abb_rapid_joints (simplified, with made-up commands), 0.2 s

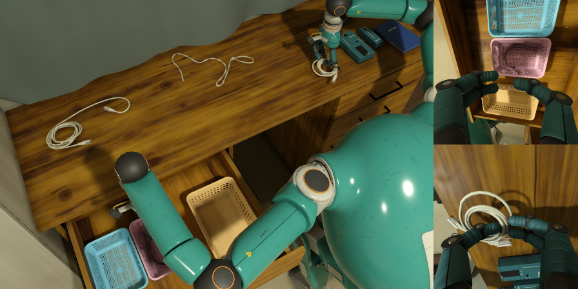R joints 124 69 -69 104 -79 97 -109, 530 -166 170, 0 0 -100, 99 -11 0, 12, tips 0 -17 130, 12 12 130, -12 12 130. L joints -50 73 95 106 -78 110 -10, 221 602 208, -16 2 -99, 98 -6 -16, 22, tips 0 20 130, 12 -19 131, -12 -19 131. Torso joints 231. Camera -226 614 1159, 52 -24 -82, -46 -89 -4
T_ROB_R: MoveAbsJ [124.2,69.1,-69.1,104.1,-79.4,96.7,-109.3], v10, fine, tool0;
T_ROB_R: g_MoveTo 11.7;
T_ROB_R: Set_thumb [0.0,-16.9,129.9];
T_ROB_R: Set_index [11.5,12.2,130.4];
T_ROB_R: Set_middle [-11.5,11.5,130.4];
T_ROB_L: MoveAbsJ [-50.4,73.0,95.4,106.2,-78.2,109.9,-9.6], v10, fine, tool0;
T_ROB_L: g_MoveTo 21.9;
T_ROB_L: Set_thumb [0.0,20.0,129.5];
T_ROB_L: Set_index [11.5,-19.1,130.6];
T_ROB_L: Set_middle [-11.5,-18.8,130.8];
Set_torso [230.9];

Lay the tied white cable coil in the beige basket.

T_ROB_R: MoveAbsJ [125.5,68.7,-68.5,103.0,-78.4,98.3,-109.3], v80, fine, tool0;
T_ROB_R: g_MoveTo 0.0;
T_ROB_R: Set_thumb [0.0,-13.6,128.4];
T_ROB_R: Set_index [11.5,9.8,129.9];
T_ROB_R: Set_middle [-11.5,11.1,130.8];
T_ROB_L: Set_index [11.5,-18.6,130.8];
T_ROB_L: Set_middle [-11.5,-18.9,130.7];
